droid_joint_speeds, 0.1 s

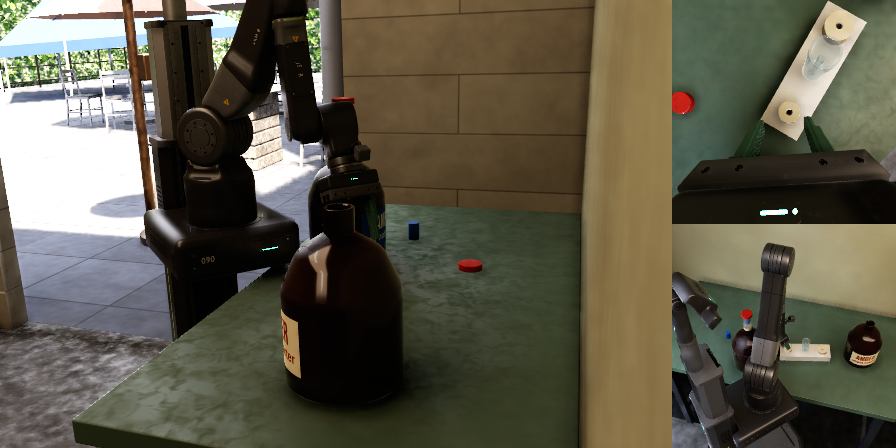R joints -41 36 139 -128 16 -13, 298 195 836, 34 1 -94, 2 -100 0, 56. Torso joints 446. Camera 1381 -406 1204, -86 44 -27, 46 89 -4

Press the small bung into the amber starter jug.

[0.00, 0.00, 0.00, 0.00, 0.00, 0.00, 0.49, 0.000]
